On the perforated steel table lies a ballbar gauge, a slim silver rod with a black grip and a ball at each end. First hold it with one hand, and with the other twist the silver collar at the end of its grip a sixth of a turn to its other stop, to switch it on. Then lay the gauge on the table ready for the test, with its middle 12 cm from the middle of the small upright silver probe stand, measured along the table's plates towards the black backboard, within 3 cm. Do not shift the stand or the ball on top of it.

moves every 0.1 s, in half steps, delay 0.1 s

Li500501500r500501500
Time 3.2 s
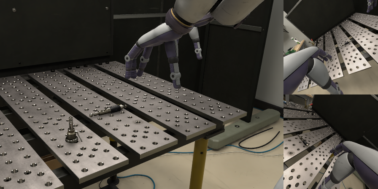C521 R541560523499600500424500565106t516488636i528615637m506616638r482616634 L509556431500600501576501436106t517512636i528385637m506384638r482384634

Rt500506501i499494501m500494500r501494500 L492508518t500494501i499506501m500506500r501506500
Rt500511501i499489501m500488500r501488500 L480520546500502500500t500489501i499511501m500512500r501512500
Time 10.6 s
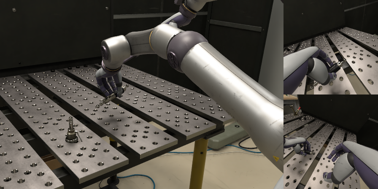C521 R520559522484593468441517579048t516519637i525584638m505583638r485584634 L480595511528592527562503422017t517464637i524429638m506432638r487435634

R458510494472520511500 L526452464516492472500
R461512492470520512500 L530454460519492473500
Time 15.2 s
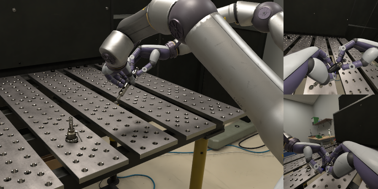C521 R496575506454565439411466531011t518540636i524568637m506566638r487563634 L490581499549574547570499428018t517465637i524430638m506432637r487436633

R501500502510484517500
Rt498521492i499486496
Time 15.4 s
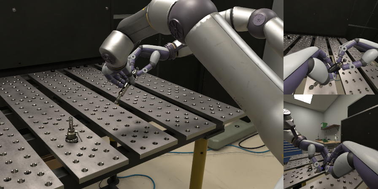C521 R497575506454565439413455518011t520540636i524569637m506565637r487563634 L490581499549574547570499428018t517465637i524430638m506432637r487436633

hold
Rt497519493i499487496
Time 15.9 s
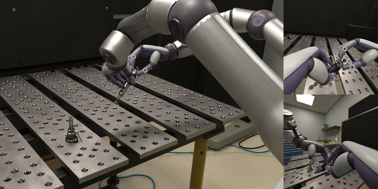C521 R497575506453564439413454518011t521540636i524569638m505565637r487563634 L490581499549574547570499428018t517465637i524430638m505432637r487436633

R507490508t500499500i500502500m500502500r500502500
R511486515t500499500i500502500m500502500r500503500
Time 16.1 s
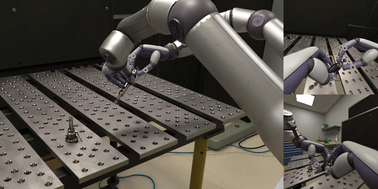C521 R497574506453564439413454518014t521538636i524570637m506566638r487563634 L490581499549574547570499428018t517465637i524430638m506432637r487436633

R516478521t499494500i501506500m500506500r499508500
R524468530t498487501i501511501m500512500r499514500 L487492489496498505500
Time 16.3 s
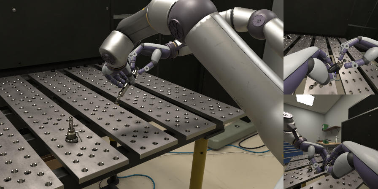C521 R498573508453564439413454518015t521538636i524571637m505568638r487565634 L490581499549574547570499428018t517465637i524430638m506432637r487436633

R530456540t497484501i501514501m500513500 L466484473490496510500
R536452546i501509500m500510500r499510499 L441482465486492515500
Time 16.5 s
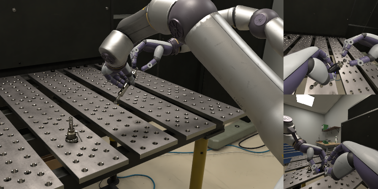C521 R500569511453564439413453518026t520532636i525576638m506573638r486572634 L489581498548575546570499429018t517465637i524430638m505432637r487436633

R538448550t498493500i500503500r499508499 L422488464482488522500
R538450550i500499500m500502500 L410498468479488524500
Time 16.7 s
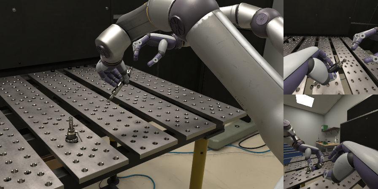C521 R504564516453564439413454518044t518522637i526585638m506582638r486579634 L483579494543580543572499431018t517465637i524430638m505432637r487436633

R533456541r500503500 L403508472477488525500
R519472526 L401520476479488524500
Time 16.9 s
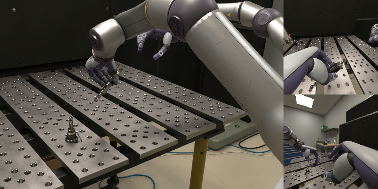C521 R508558521453564439413454518047t517520637i526585638m506583638r485584633 L473578491534586539575500434018t517465637i524430638m506432637r487436633

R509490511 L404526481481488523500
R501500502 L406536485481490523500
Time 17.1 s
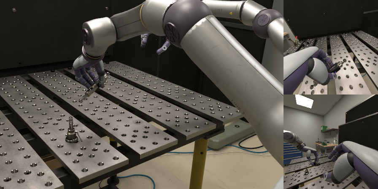C521 R511555525453564439413454518048t517520637i525584638m506583638r485584634 L462581487524591533578502437018t517465637i524430638m506432637r487436633

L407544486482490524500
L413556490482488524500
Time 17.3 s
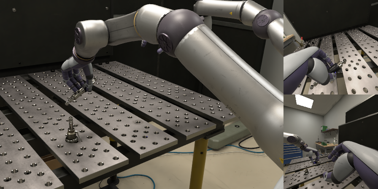C521 R511555525453564439413454518048t517520637i525584638m505583638r485584634 L452584485516595527580503440018t517465637i524430638m505432637r487436633

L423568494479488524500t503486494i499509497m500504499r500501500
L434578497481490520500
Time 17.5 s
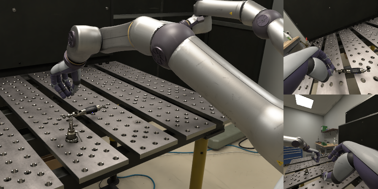C521 R511555525453564439413454518048t517520637i525584638m506583638r485584634 L444588484509597522582506442000t516448631i523439635m506439635r487439632

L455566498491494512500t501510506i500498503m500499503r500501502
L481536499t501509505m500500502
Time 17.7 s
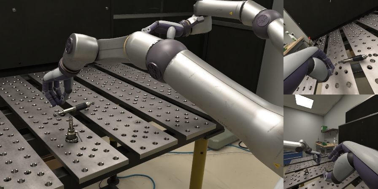C521 R511555525453564439413454518048t517520637i525584638m506583638r485584634 L434598483499599514584508446000t516447631i523439636m505439635r487439632

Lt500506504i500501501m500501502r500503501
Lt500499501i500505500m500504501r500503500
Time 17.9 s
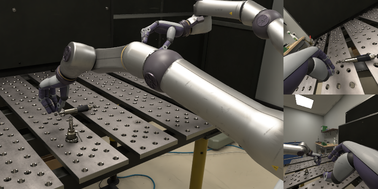C521 R511555525453564439413454518048t517520637i525584638m506583638r485584634 L432602483497599513584509447000t516453636i523437638m506438637r487440634

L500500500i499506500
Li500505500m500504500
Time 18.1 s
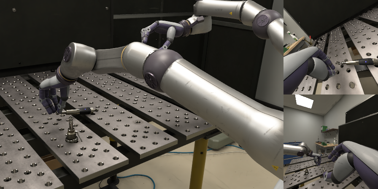C521 R511555525453564439413454518048t517520637i525584638m506583638r485584634 L432602483497599513584509447000t516454637i523439638m506440638r488442634

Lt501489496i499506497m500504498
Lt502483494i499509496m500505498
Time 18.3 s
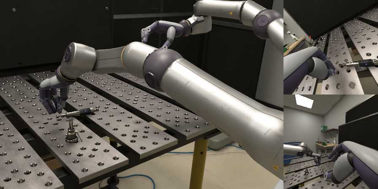C521 R511555525453564439413454518048t517520637i525584638m506583638r485584634 L432602483497599513584510447000t516454637i523442639m505442638r488443634

Lt501492498i500504498m500502499
Lt501497499i500503499m500501500
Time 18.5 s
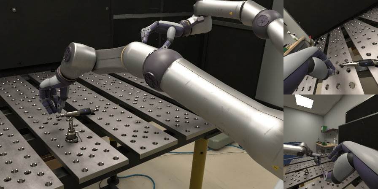C521 R511555525453564439413454518048t517520637i525584638m505583638r485584634 L432602483497599513584510447000t516452636i523442638m506443637r488443634

Li500502499
L506500506500502500500t500499499i500501500m500499500r500499500
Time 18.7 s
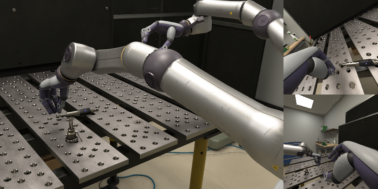C521 R511555525453564439413454518048t517520637i525584638m505583638r485584634 L432602483497599513584510447000t516452637i523442638m506443638r488443634

L518498524501506502500t500508500i501493500m500493500r499491501
L534496543504510502500t501517501i501485501m500478503r499486500
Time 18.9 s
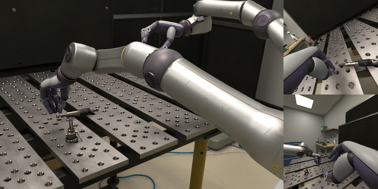C521 R511555525453564439413454518048t517520637i525584638m506583638r485584634 L433602484497599513583510446000t516453636i523441638m506442638r488442634

L544498557505516504500t500524501i502481501m500478501r498482500
L546502561505520504500t500518500i501486499m500486498r499489499
